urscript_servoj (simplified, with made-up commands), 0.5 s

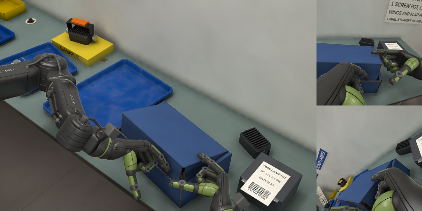R joints 41 29 -33 72 122 -64 15, 531 -71 131, -45 89 -4, 89 44 -12, 72, tips 16 -12 123, 17 106 123, 6 43 74, -10 40 66, -21 39 59. L joints 69 25 -82 124 25 -86 136, 448 -49 115, 23 -65 -73, -91 -41 9, 67, tips 15 12 123, 16 -97 126, 6 -43 74, -10 -40 66, -22 -39 60. Torso joints 356. Base. Camera 185 -591 913, 33 65 -68, 89 -45 1
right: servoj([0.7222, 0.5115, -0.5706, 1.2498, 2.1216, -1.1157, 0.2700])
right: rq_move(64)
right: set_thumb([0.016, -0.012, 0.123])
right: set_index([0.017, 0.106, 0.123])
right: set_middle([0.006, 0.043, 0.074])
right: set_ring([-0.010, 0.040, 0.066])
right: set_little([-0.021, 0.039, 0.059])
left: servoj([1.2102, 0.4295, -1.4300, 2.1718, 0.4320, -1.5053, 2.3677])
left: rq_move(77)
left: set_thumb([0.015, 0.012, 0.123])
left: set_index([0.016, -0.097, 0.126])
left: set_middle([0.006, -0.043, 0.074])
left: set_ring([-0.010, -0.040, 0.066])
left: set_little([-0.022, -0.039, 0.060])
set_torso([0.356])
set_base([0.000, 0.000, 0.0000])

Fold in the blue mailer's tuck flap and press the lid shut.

right: servoj([0.6992, 0.5253, -0.5740, 1.2707, 2.1178, -1.1166, 0.2775])
right: rq_move(83)
right: set_index([0.013, 0.092, 0.126])
right: set_ring([-0.010, 0.040, 0.065])
left: servoj([1.2114, 0.4378, -1.4599, 2.1763, 0.3993, -1.4848, 2.3799])
left: rq_move(73)
left: set_thumb([0.016, 0.012, 0.123])
left: set_index([0.017, -0.099, 0.126])
left: set_ring([-0.010, -0.041, 0.065])
left: set_little([-0.021, -0.039, 0.060])
set_base([0.000, 0.000, -0.0001])
